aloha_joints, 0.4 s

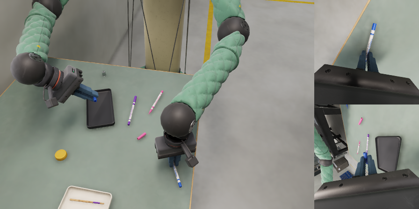R joints 64 12 -53 57 -83 96 6, 923 44 131, -40 59 -70, 38 -59 -71, 9. L joints 60 25 -46 53 50 -94 44, 1018 348 13, 0 0 -100, 49 -87 0, 7. Torso joints 698. Camera 1424 411 702, -66 -19 -72, -28 96 0
[1.042, 0.437, -0.796, 0.919, 0.873, -1.642, 0.771, 0.06, 1.116, 0.213, -0.922, 0.996, -1.450, 1.684, 0.111, 0.08, 0.698]

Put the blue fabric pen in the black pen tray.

[1.050, 0.451, -0.771, 0.973, 0.888, -1.677, 0.790, 0.00, 1.116, 0.213, -0.922, 0.996, -1.450, 1.684, 0.112, 0.00, 0.698]
